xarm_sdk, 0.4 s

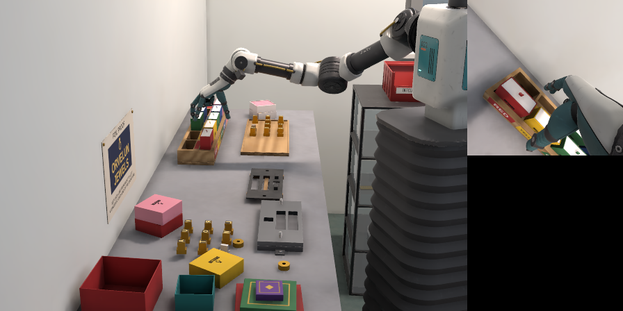R 510 -614 140, 0 -5 -100, 99 -12 1, 96, tips 15 -11 123, 24 103 125, 6 106 126, -10 40 65, -22 39 59. Base. Camera 970 1405 738, -24 -91 -34, -97 26 0
arm.set_servo_cartesian([509.6, -614.0, 139.6, 179.6, 2.7, 83.2])
arm.set_gripper_position(850)
arm.move_thumb(14.8, -10.6, 123.4)
arm.move_index(23.6, 103.4, 125.1)
arm.move_middle(6.1, 105.6, 125.7)
arm.move_ring(-9.7, 40.4, 64.6)
arm.move_little(-21.5, 39.0, 59.5)
base.move(0.0, 0.0, 0.0)

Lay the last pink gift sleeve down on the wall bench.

arm.set_servo_cartesian([516.7, -562.2, 143.4, 180.1, 5.6, 95.9])
arm.move_thumb(14.8, -12.0, 123.0)
arm.move_index(23.7, 106.1, 124.2)
arm.move_middle(5.9, 106.3, 125.7)
arm.move_ring(-9.7, 40.4, 66.0)
arm.move_little(-20.9, 39.1, 59.1)
base.move(0.0, 0.1, 0.0)
